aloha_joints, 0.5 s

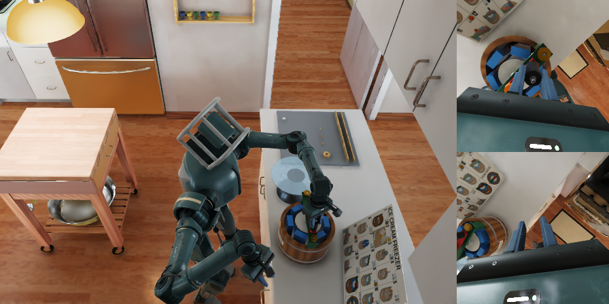R joints 126 81 -85 115 -82 103 -125, 389 -380 349, 42 0 -91, -32 -94 -15, 28. L joints 107 1 -85 65 101 -95 26, 503 -63 281, 10 -9 -99, -64 -77 0, 27. Torso joints 466. Base. Camera 442 -892 1507, -24 64 -73, 94 35 0
[1.873, 0.019, -1.487, 1.136, 1.754, -1.655, 0.452, 0.24, 2.192, 1.413, -1.488, 2.010, -1.430, 1.799, -2.173, 0.25, 0.466, 0.000, 0.000, 0.000]

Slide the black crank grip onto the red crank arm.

[1.873, 0.019, -1.487, 1.137, 1.754, -1.655, 0.453, 0.38, 2.192, 1.413, -1.487, 2.010, -1.430, 1.799, -2.173, 0.25, 0.466, 0.000, 0.000, 0.000]
